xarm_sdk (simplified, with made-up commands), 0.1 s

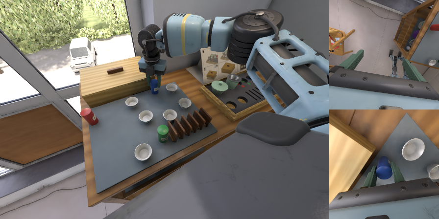R 627 -229 65, -1 0 -100, -69 -73 1, 38. L 445 380 293, 0 0 -100, 0 -100 0, 110. Base. Head -30 51. Camera 195 -38 441, 55 -32 -78, -50 -87 0
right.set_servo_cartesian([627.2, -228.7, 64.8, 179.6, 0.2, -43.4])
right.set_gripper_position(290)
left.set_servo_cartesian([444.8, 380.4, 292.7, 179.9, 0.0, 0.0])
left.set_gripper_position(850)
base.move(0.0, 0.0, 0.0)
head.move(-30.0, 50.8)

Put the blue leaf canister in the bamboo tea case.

right.set_servo_cartesian([627.4, -229.3, 68.2, 179.6, 0.2, -43.4])
right.set_gripper_position(3)
left.set_servo_cartesian([444.8, 380.4, 292.7, 180.0, 0.0, 0.0])
base.move(0.0, -0.2, 0.0)
